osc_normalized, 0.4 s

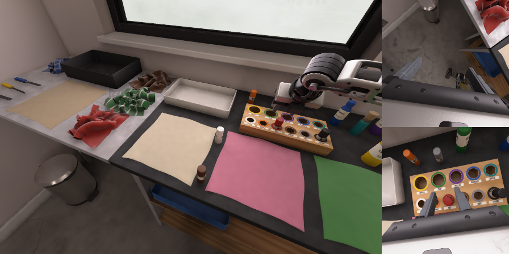R 487 -381 104, 44 -24 -86, -48 -88 0, 44. L 294 441 208, 26 5 -97, 17 -99 0, 110. Base. Head -8 45. Camera 120 -11 438, 70 -10 -71, -14 -99 0

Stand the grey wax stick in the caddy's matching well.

[0.406, -0.205, -0.004, 0.008, 0.003, -0.046, 0.20, 0.000, 0.000, 0.000, 0.000, 0.000, 0.000, -1.00, 0.000, 0.000, 0.000, 0.000, 0.000]
